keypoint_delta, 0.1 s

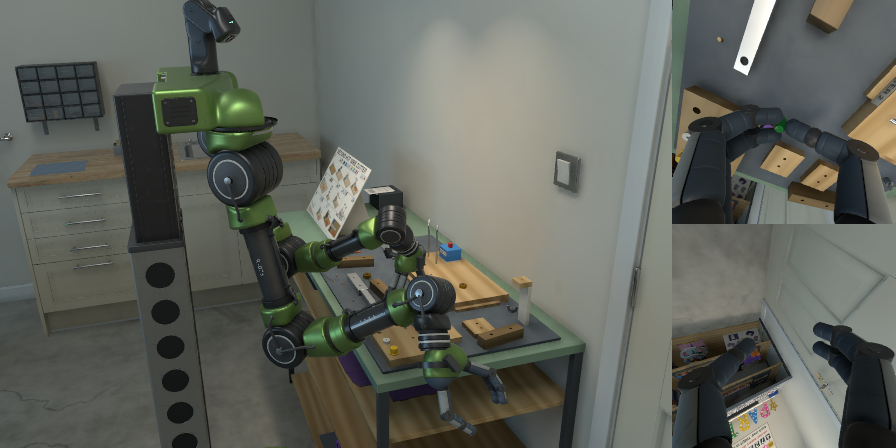R 251 700 896, 62 74 -27, 73 -42 53, 63, tips 0 -41 145, 12 40 146, -12 40 146. L 169 710 1372, -3 100 -3, 77 4 63, 2, tips 0 9 129, 12 -10 130, -12 -9 131. Base. Camera 778, -1 34 94, 100 3 0

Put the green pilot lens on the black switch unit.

R500500500497502497503498502t500500500i500500500m500500500 L513494566495499498505500500t500498499i500501500m500501499 B500500500
